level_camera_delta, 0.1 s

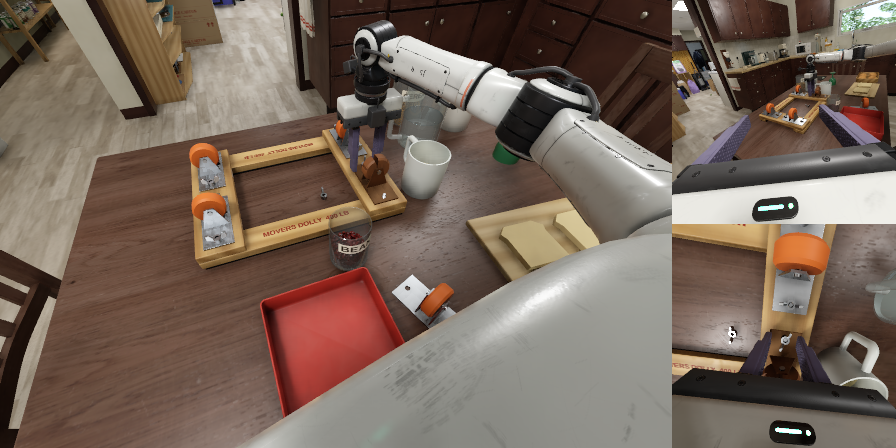R 70 436 555, 0 100 0, 94 0 33, 46. L -478 192 78, 53 17 83, 84 1 -54, 128. Base. Head -29 50. Camera 500, 0 77 64, 100 0 0

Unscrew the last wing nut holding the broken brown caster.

R488493506 L500500500 B500500500
